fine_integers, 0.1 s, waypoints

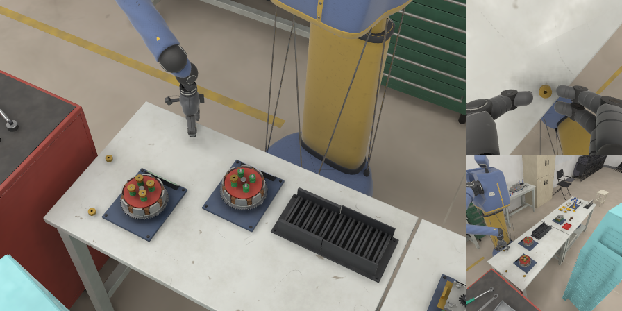R 523 -222 27, -1 0 -100, -73 -68 0, 37, tips 0 -30 158, 15 29 160, -15 29 160. Base. Camera 1534 888 1749, -46 -42 -79, -65 76 -3
52271,-22246,2659,28786,-12521,-72,3658,0,-3035,15847,1517,2873,16043,-1517,2873,16044,0,0,0

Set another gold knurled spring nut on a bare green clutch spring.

52337,-22310,233,28857,-12415,-12,3775,0,-3102,15851,1517,2945,16036,-1517,2946,16037,48,-46,4
